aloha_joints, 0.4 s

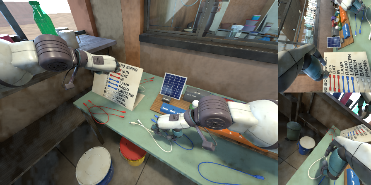R joints 105 62 -90 138 72 -50 5, 477 -77 93, 0 0 -100, 29 96 0, 8, tips 24 38 133, 26 79 136, 9 54 93. L joints 126 75 -90 133 58 -40 -12, 683 221 306, 72 13 -68, -29 95 -12, 11, tips 21 -36 153, 23 -80 155, 9 -54 93. Torso joints 396. Base. Camera 232 11 574, 75 10 -66, 14 -99 0
[2.198, 1.304, -1.572, 2.314, 1.006, -0.696, -0.203, 0.09, 0.021, -0.036, 0.153, 0.023, -0.080, 0.155, 0.009, -0.054, 0.093, 1.838, 1.074, -1.569, 2.408, 1.265, -0.867, 0.088, 0.07, 0.024, 0.038, 0.133, 0.026, 0.079, 0.136, 0.009, 0.054, 0.093, 0.396, 0.000, 0.000, 0.000]

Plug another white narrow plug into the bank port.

[2.228, 1.229, -1.599, 2.352, 1.081, -0.642, -0.271, 0.09, 0.021, -0.036, 0.153, 0.023, -0.080, 0.155, 0.009, -0.054, 0.093, 1.868, 0.961, -1.585, 2.287, 1.523, -0.883, -0.304, 0.07, 0.024, 0.037, 0.134, 0.026, 0.079, 0.136, 0.009, 0.054, 0.093, 0.395, 0.000, 0.000, 0.000]
